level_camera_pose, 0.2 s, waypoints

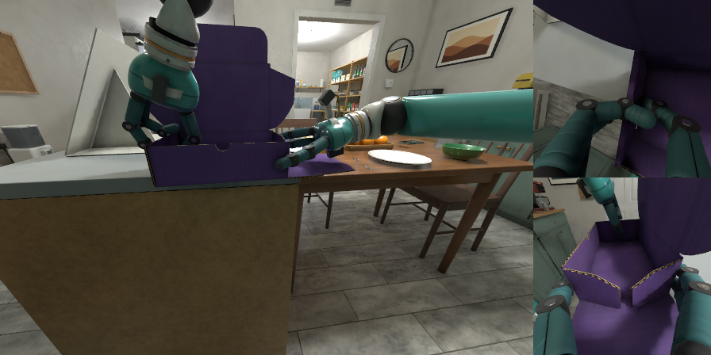R 22 89 350, -95 28 -11, -12 0 99, 126, tips 0 -72 146, 12 77 145, -12 76 145. L -196 73 317, -44 87 23, 88 38 28, 1, tips 0 29 143, 12 20 97, -12 3 137. Base. Camera 251, 0 38 92, 100 0 0
R505522337405528489488500599126t500500500i500500500m500500500 L451518329456587523588538528001t500500500i500500500m500500500 B500500500

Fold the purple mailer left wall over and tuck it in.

R505523337405528487487501599117t500520505i500484505m500477506 L451522329457587522589537527000t500498500i500506501m500507496 B500499500
